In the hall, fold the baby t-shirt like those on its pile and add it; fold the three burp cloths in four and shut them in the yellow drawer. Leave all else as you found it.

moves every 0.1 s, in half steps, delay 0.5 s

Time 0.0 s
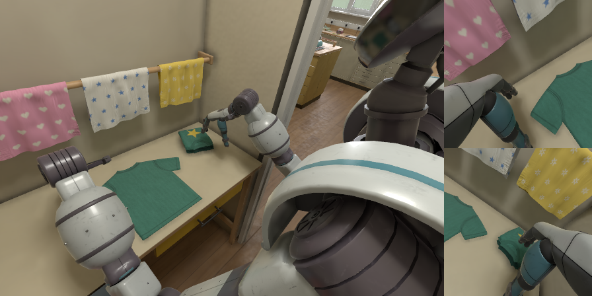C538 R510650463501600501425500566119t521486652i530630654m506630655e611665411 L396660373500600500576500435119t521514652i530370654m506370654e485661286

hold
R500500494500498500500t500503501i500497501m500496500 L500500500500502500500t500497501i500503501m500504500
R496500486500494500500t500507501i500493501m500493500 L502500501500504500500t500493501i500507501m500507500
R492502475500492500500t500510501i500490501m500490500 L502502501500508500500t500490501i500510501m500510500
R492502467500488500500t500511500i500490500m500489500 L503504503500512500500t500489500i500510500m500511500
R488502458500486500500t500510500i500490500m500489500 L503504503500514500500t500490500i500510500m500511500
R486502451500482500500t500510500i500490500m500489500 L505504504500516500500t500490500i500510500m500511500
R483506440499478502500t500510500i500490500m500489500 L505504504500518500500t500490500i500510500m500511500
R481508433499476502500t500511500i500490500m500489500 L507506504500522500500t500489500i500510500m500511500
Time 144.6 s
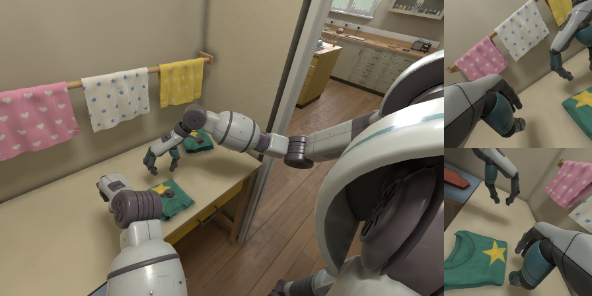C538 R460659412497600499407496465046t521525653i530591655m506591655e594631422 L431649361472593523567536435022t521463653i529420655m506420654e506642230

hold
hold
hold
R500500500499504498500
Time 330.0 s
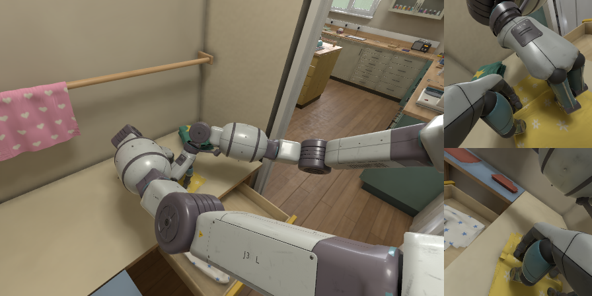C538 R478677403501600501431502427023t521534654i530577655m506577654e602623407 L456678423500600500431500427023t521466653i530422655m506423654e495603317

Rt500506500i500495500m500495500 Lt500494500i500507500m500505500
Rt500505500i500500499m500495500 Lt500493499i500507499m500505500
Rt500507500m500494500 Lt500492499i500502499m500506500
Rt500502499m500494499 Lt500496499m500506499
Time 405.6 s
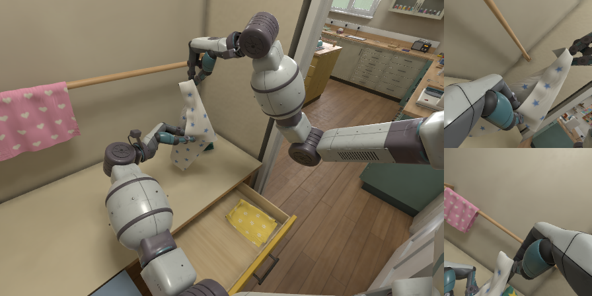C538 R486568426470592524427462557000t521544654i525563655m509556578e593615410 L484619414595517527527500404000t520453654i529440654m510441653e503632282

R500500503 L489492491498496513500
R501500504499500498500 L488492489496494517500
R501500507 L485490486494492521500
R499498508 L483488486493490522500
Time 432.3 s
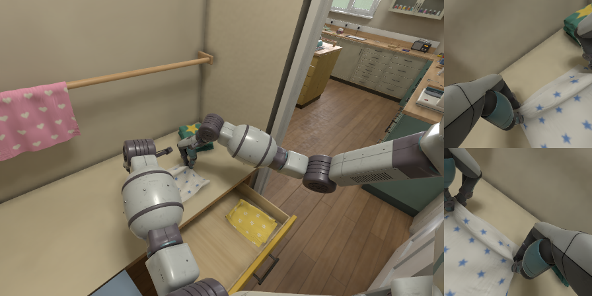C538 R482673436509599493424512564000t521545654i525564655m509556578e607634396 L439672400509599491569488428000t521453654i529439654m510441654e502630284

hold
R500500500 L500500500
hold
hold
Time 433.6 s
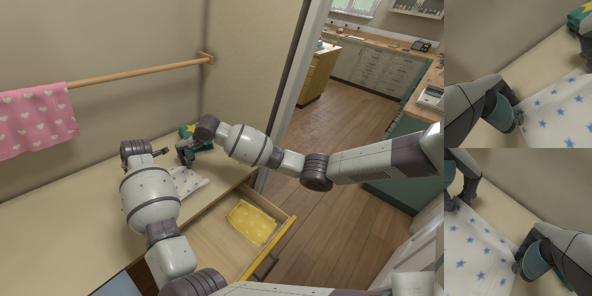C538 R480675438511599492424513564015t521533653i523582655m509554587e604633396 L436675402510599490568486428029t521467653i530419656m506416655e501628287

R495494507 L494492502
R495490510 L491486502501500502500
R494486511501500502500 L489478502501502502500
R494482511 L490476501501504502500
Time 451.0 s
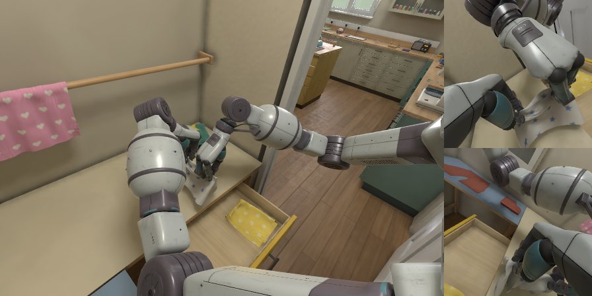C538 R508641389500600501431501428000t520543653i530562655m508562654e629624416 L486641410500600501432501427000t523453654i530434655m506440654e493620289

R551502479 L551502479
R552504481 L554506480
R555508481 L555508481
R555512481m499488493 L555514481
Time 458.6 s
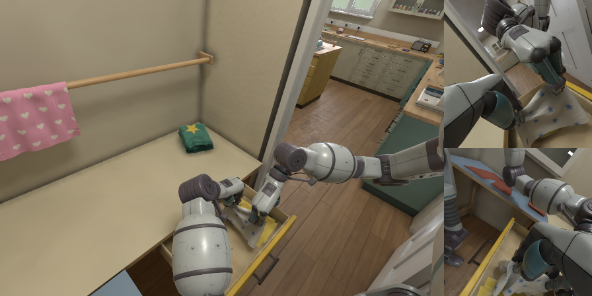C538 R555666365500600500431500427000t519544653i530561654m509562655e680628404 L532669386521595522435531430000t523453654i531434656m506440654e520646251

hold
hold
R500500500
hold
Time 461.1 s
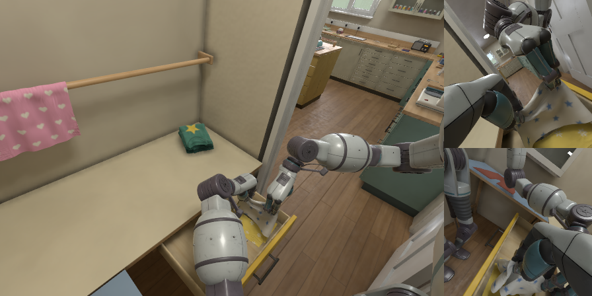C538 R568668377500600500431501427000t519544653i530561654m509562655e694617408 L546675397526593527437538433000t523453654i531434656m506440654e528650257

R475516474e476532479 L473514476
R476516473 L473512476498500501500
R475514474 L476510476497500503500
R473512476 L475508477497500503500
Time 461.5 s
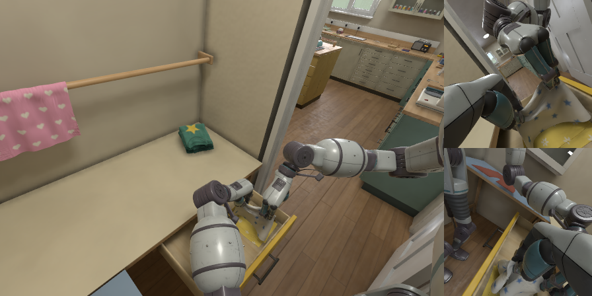C538 R564672373501600500431501427000t519544653i530561654m509562655e690621406 L542680393526593527437538433000t523453654i531434656m506440654e528650254

R475512474 L473508476497500503500
R475510474 L473508476497500503500
R473508476 L475504477497500503500
R472508474 L475504477495500504500
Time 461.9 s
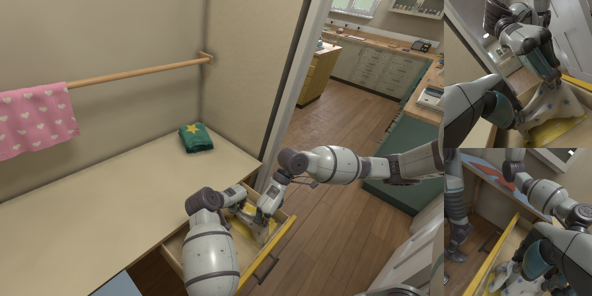C538 R558675368500600500431501427000t519544653i530561654m509562655e684628402 L536682388525593527436537432000t523453654i531434656m506440654e526649249

R472508474 L473504476494500505500
R475506474 L473504476494500505500
R475504474 L475502477494500505500
R476504476 L476502479494500505500
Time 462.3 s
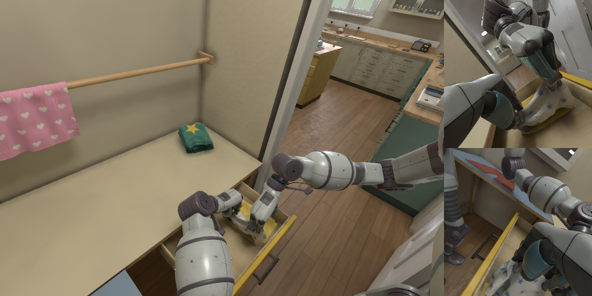C538 R553678363500600500431501427000t519544653i530561654m509562655e678632399 L531684383523594525436534431000t523453654i531434656m506440654e523648245

R477504477 L480502480494500505500
R481504482 L481502482495500504500
R484502485 L484500485497500503500
R488500489 L487500488497500503500
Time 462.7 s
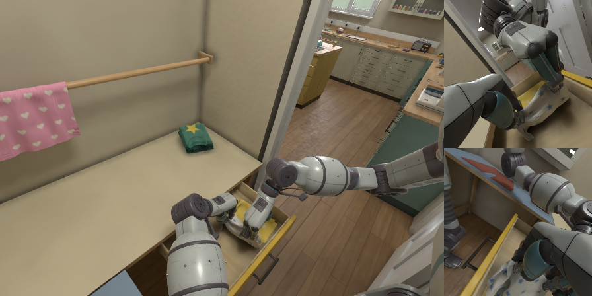C538 R547679357500600500431501427000t519544653i530561654m509562655e672636396 L525685377520596521434529430000t523453654i531434656m506440654e519646242

R491500489 L492500491
R493500492 L495500494498500501500
hold
hold
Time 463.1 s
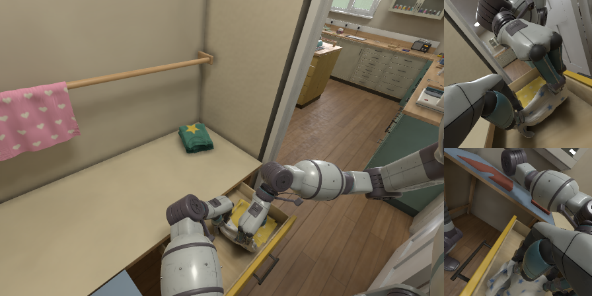C538 R543680353500600501431501427000t519544653i530561654m509562655e667639394 L521685373517597518434524429000t523453654i531434656m506440654e517644239

hold
Le517510507
Le536520514
L501500502e547526520
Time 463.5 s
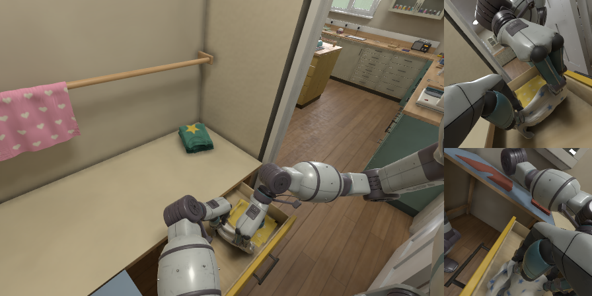C538 R542680352500600501431501427000t519544653i530561654m509562655e665640393 L519685372516597517433523429000t523453654i531434656m506440654e516643239

Le540522518
hold
hold
hold
hold
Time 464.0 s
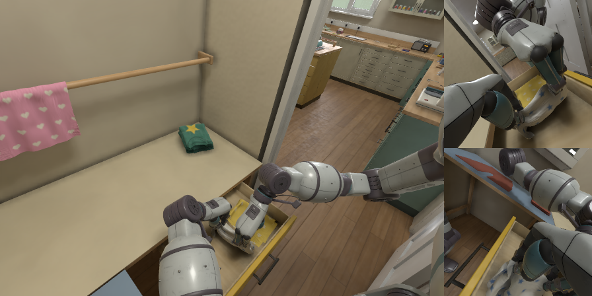C538 R542680352500600500431501427000t519544653i530561654m509562655e665640393 L519685372516597517434523429000t523453654i531434656m506440654e522647241

hold
R497500497 L497500497498500501500
R495502494 L495500494
R489502488 L489500491497500503500
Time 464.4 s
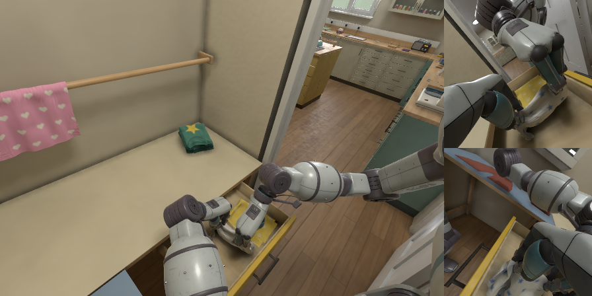C538 R542680352500600501431500427000t519544653i530561654m509562655e665640393 L519685372516597517433523429000t523453654i531434656m506440654e525648242

R487502485 L485500486495500504500
R483502483e483512483 L483498483494500505500
R480504480 L483500480494500505500
R482504479 L483500480494500505500
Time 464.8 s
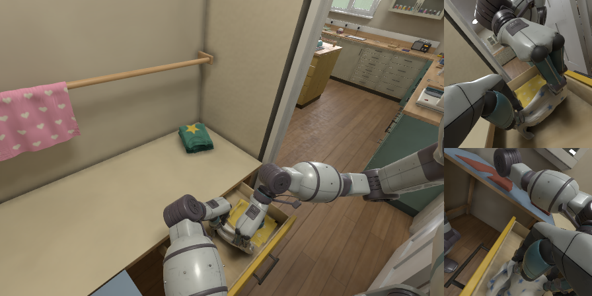C538 R541680351500600500431500427000t519544653i530561654m509562655e665640393 L519685372515598516433522429000t523453654i531434656m506440654e524648242

R482506479 L483502480494500505500
R480506480 L481500482494500505500
R480508480 L481502482494500505500
R482508479 L481504482494500505500e493496492
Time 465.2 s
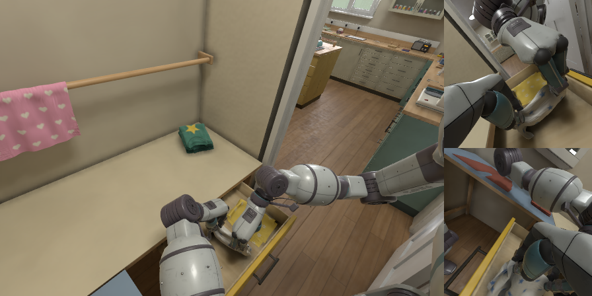C538 R538681348500600500431501427000t519544653i530561654m509562655e661643390 L515685368512599512433517428000t523453654i531434656m506440654e522646240

R483510480 L483504483495502504500
R484510482 L486504483495502504500
R484508485 L485504486495500504500
R489506488 L488504489
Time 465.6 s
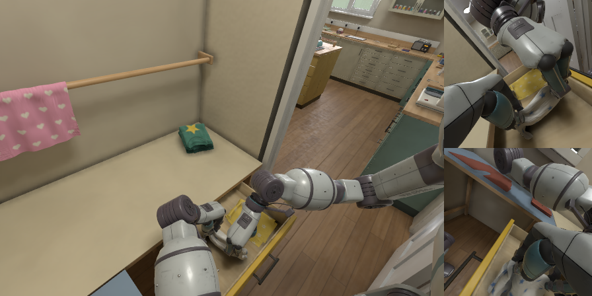C538 R534682343500600500431501427000t519544653i530561654m509562655e656645387 L511685364508599508432511427000t523453654i531434656m506440654e519645237

R493504492 L492502494497500503500
L496502495
hold
R500500500
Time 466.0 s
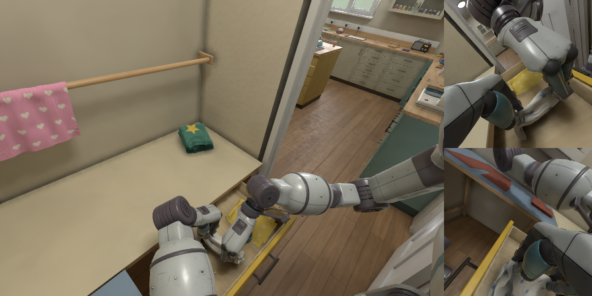C538 R530684339500600500431501427000t519544653i530561654m509562655e653647384 L508686360505600505431507428000t523453654i531434656m506440654e518644236

hold
R499502498
R497504497 L499500498
R495504494 L496502495
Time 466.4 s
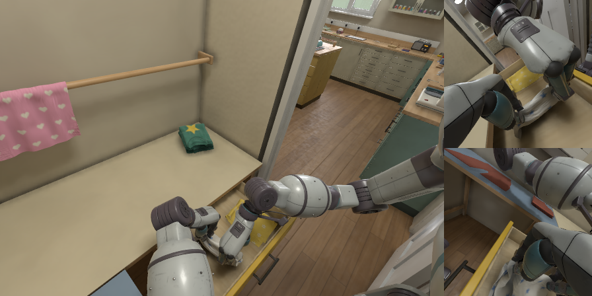C538 R529685339500600500431501427000t519544653i530561654m509562655e652647384 L507687359504600504431505427000t523453654i531434656m506440654e517643235

R492506491 L492506491498500501500
R489510488 L489510488
R487514485 L487512485497500503500
R486518483 L486514483
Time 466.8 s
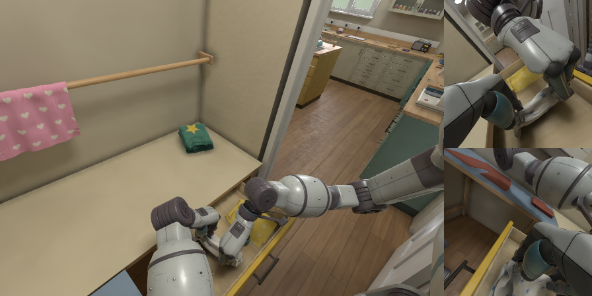C538 R529685338500600500431500427000t519544653i530561654m509562655e652647384 L507687359504600504431505427000t523453654i531434656m506440654e517643235

R486518483 L486516483497500503500
R486518483 L486518483
R486520483 L486516483497500503500
R486522483 L486518483
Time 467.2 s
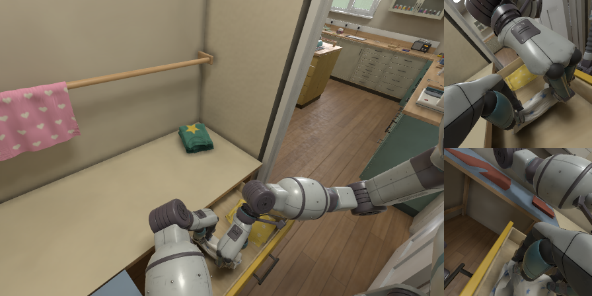C538 R527687336500600500431501427000t519544653i530561654m509562655e650648382 L504689357503600502431504427000t523453654i531434656m506440654e516643234

R487520482 L487518485
R488520484 L487520485
R490522485 L487520485500500503500
R488522486 L487520485
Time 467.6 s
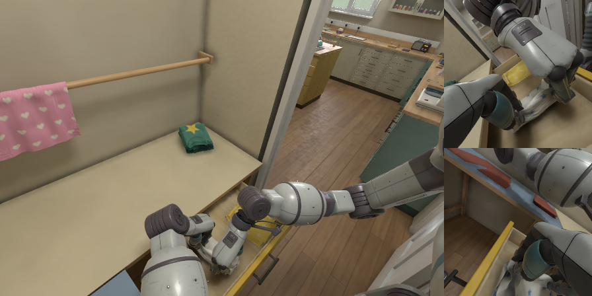C538 R524691332500600501431501427000t519544653i530561654m509562655e647649379 L501692353501600501431501427000t523453654i531434656m506440654e516642231

R488518486 L489516488
R489514488e493506482 L491514489
R493512492 L492512491
R496508495 L495510494
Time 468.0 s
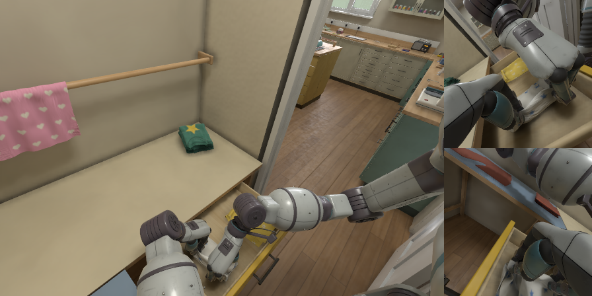C538 R521696329500600500431501427000t519544653i530561654m509562655e644651376 L499696350500600500431500427000t523453654i531434656m506440654e516641229

R497504497
hold
hold
hold
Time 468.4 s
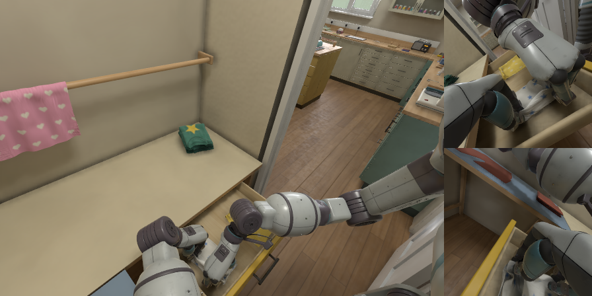C538 R519699327500600500431500427000t519544653i530561654m509562655e642652373 L497700347500600500431500427000t523453654i531434656m506440654e516641227

Rt507539483i498475488 Lt503460481m501510494
Rt506527489i499486493m498493495 L497500500t501472488i498517492m500502497
Rt504508497i500507500m497506498 Lt499494496i499497499m499490500
R500504500t503495500i500517500m497515500 Lt498508499i500488500m498485500
Rt503492501i500517500m498516501 Lt498510500i501487500m499483502
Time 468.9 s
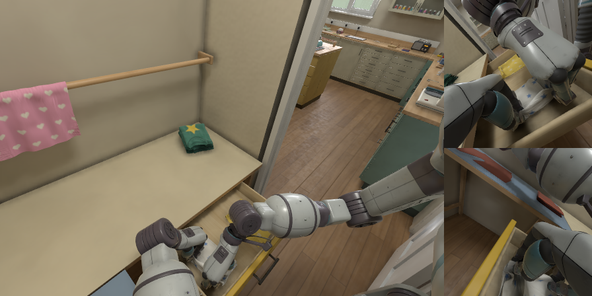C538 R518699326500600500431500427000t519544653i530561654m509562655e642652373 L496700347500600500431500427000t523453654i530434656m506440654e516641227

Rt502489501i500514499m499512501 L500500500t498512501i501489499m499488501
Rt500495500i500505500m499510501 Lt499505500i500496499m500495500
Rt500499500i500499500m499509501 Lt500501500i500500499m500500499
R493496495m499509502 Li500502500m500501500
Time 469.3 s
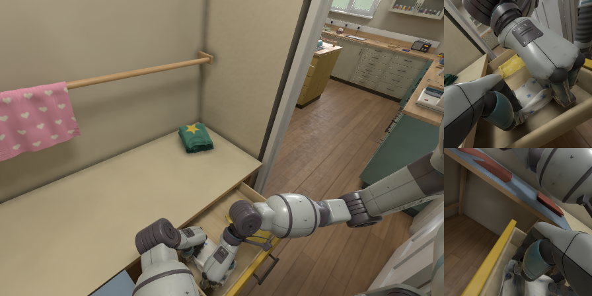C538 R518700326500600500431501427001t520547652i530568654m507569653e642652373 L496700347500600500431500427001t523453652i529430655m506431653e516641227

Rt500504500i500501500m500503501 L497502497t500497500i500499500m500499500
R492496494t500508499i500500499m500500501 Lt501492499i500502500m500501500
R491496492t501509498i500498499m500499500 L497500497t501487497i500506499m500503499
R492494494t500505499i500498500 Lt501488496i500507498m500504499
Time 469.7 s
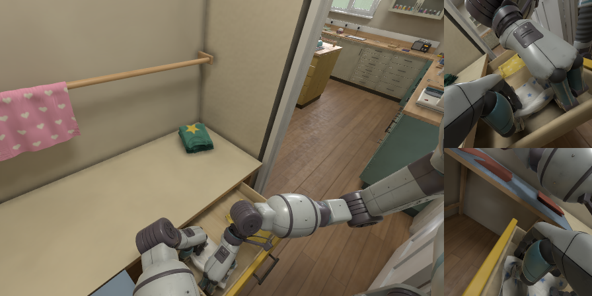C538 R519700327500600500431500427020t522537653i530580654m506575653e643652373 L496700347500600500431500427022t521463653i530420654m506421654e516641227

R493490495t500501500 L497496497t500493498i500504499
R493484495t499498501i500501501 L499490498t500501500i499500500
R493476492 L499482498t499504502i500498501m500500501
R493468492m500504502 L499478498t499505502i500497501m500499501
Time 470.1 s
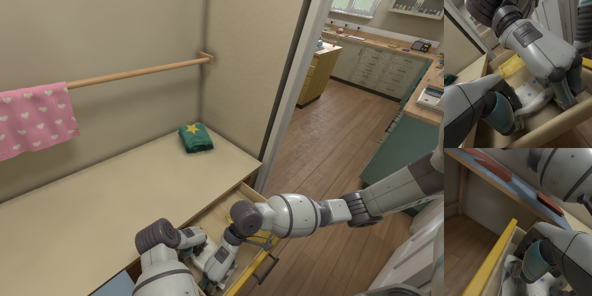C538 R519700326500600500431500427010t522544652i530579653m506571653e643652373 L496700347500600500431500427013t522456652i530423654m506422654e516641227

R496462495 L497474497t499504502e499500498
R500462500t500499500 L499470498
R504462505t500494500m500505500 L504468502
R507464508t500494501 L504466505t500501500m500501500
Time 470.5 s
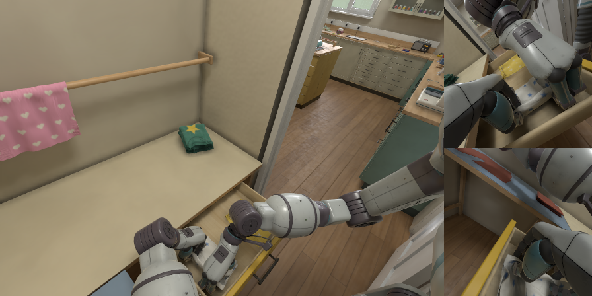C538 R518698326500600500431500428010t522544652i530578654m506570652e642652373 L496698346500600500431500427006t522452651i529426653m506424653e515640227

R508470509498500501500 L505470506502500499500
R509476511 L505476506
R512478516497500503500 L506478510504500499500
R514480522497500503500 L508480515506500500500t500501500
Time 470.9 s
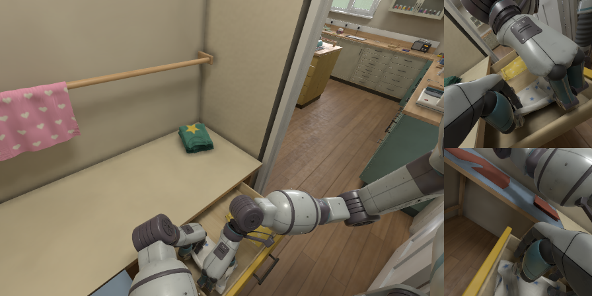C538 R518690326500600501431500428014t521542653i530579654m506575654e640651374 L495692346500600500431500427012t521456653i530424654m506424654e514640226

R518482527497500503500 L511482519507500502500t500505501i500499501m500498501
R519482528497500503500 L513484524507500502500t500505501i500498501
R523486533497500503500 L514486528507500502500m500498500
R523488533e531490518 L514488531506500500500
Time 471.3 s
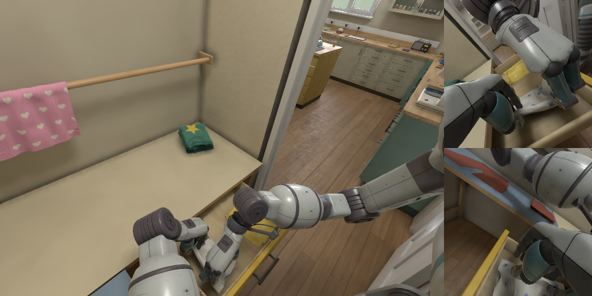C538 R520684328499600499431499428020t521538653i530579654m506578654e642650377 L497686348500600502431501427012t521457653i530424654m506424654e513640226

R523492536497500500500e530490516 L512492529506500500500
R521494530496500501500 L512496526506500500500
R517498525498500501500 L511500519
R512500516 L508498515503500500500
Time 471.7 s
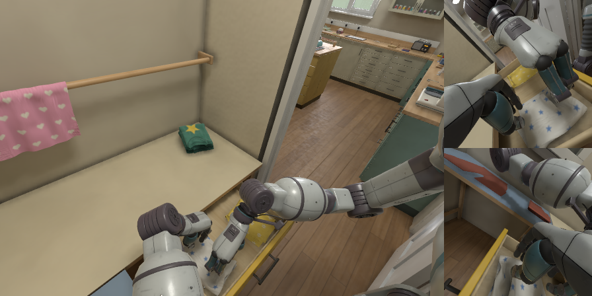C538 R524680334496600497431495428020t521538654i530579654m506578654e648648382 L499683353499600507431504427018t521461654i530422655m506423655e514641228

R505500509
L501500502
hold
hold
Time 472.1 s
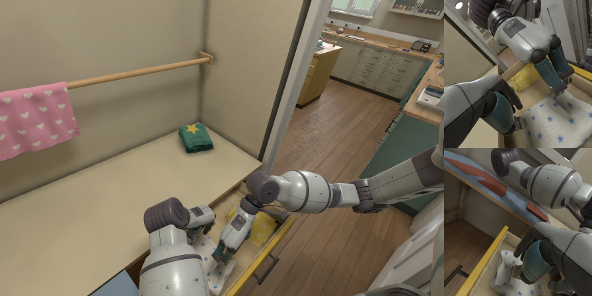C538 R528679340495600495431493428020t521538654i530579654m506578654e654646385 L502681359499599510431506428019t521461654i530422655m506422654e515642232

R497500503500500503500 L500500500503498500500
R495500507500500506500 L500500500504498499500
R495502510499502508500 L499502498507500499500
R492502512499502511500 L497502500509500498500
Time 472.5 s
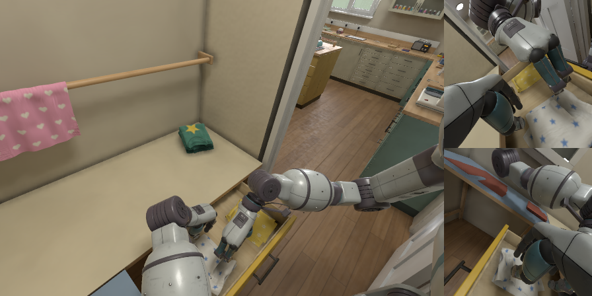C538 R529679341495600496431494428020t521538654i530579654m506578654e655646386 L502681359499599511431507428019t521461654i530422655m506422654e516642232

R488504513498502515500 L496504501511498498500
R485504516499504517500 L496506501514498498500
R486508517500504518500 L496510501514498498500
R486510517500504521500 L494512502514498498500
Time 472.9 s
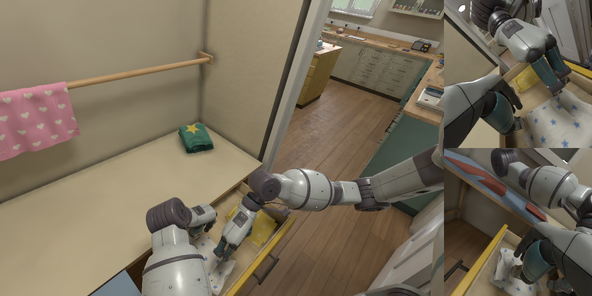C538 R528679342492600495431491428020t521538654i530579654m506578654e656646386 L502681360499599514432509427019t521461654i530422655m506422654e517642231

R487514519500504521500 L494512502516498497500
R487514519499504520500 L496516501516498497500
R488516516499504520500 L494516502514498498500
R488518516500504521500 L493518504514498498500
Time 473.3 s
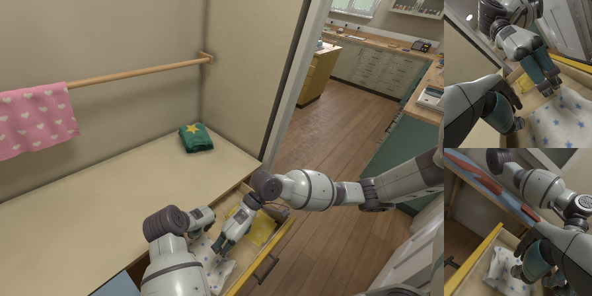C538 R525680346480598495431482429020t521538654i530579654m506578654e660645385 L501683360500597523433517428019t521461654i530422655m506422654e520643228

R488520516500504521500 L493520504514498498500
R488522516499502520500e519500489 L493522504514498498500
R488524516499502517500e511502491 L494526505
R486528515499502514500 L492532507
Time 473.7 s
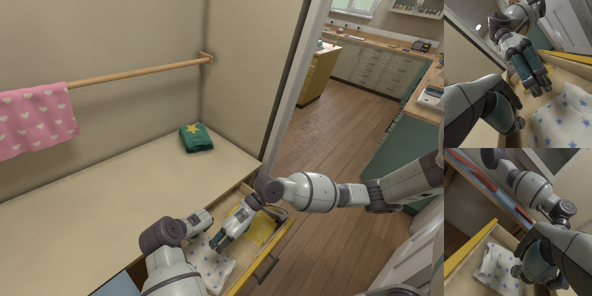C538 R521683349466594494433472431020t521538654i530579654m506579654e666645383 L500685361502594533434526429019t521461654i530422655m506422654e524645226

R488540513 L490538506
R488544513 L488538508
R489544509 L490536506
R491540508 L494532505
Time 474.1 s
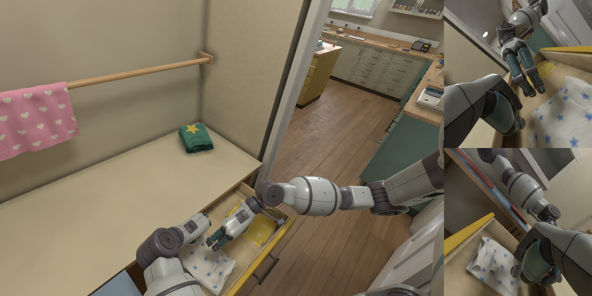C538 R518687353453588494436462433020t521538654i530579654m506579654e669645382 L499690362503591542436534431019t521461654i530422655m506422654e528646225

R494532505 L495524504
R497524503 L497518503
R498512501 L496508501
L497504500
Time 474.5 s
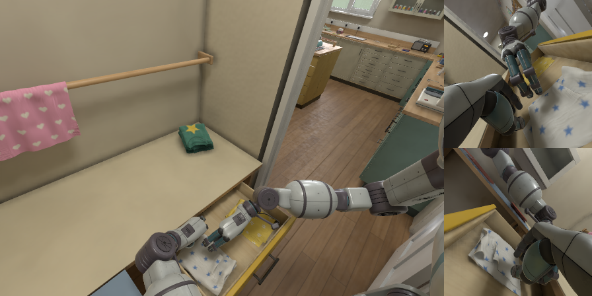C538 R515695355450586494437459433020t521538654i530579654m506579654e667646382 L497698364503591541435533431019t521461654i530422655m506422654e528647229

Lt500502500
hold
Rt501497500 Lt501503500
L501502502
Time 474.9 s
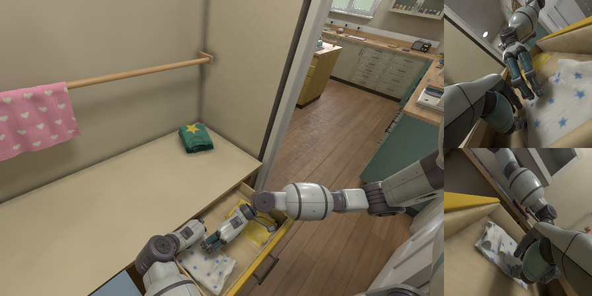C538 R514700356450586494438459433019t521539653i530579654m506579654e666646381 L496702364503591541435533431018t521461653i530422655m506422654e528648230

Rt501496500 L504502505t501504500
Rt501496501 L507502508
Rt501496501 L508502509t501503501
L511504512
Rt501496501 L512504514e513508512
L513504515t502500501e513508512
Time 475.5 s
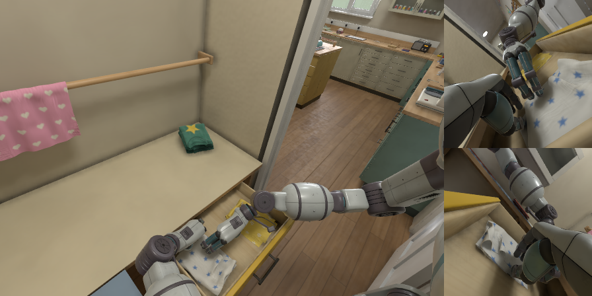C538 R514700356450587495437460433019t521539652i530579654m506579654e666646382 L496702365503591541435533431019t521462653i530422655m506422654e528648230

L514504517502500499500
Rt502495502 L514504517
L515504514t503500500
L515506514t503500500
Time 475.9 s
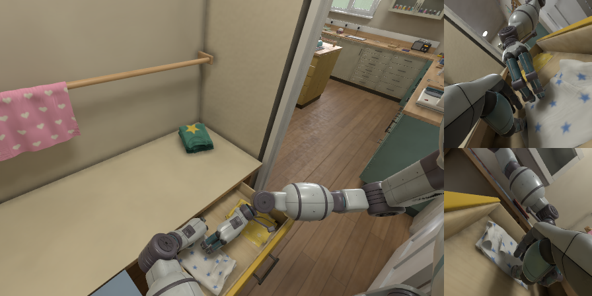C538 R514700356450586495437460433019t521539652i530579654m506579654e666646381 L498701366502591541435533431021t520464653i530422655m506422654e529649232

L515506514
L515504514t503500500
Rt502494501 L515504514
L513504512
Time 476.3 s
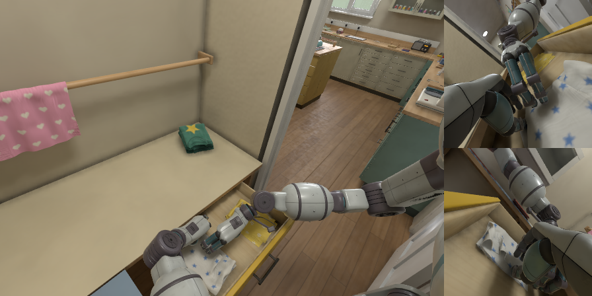C538 R514700356450586495437460433019t521539653i530579654m506579654e666646381 L501701369502591542436533431021t520463654i530422655m506422654e531650233

L512504511t503500500
L509504508
L507504508
Lt503501501
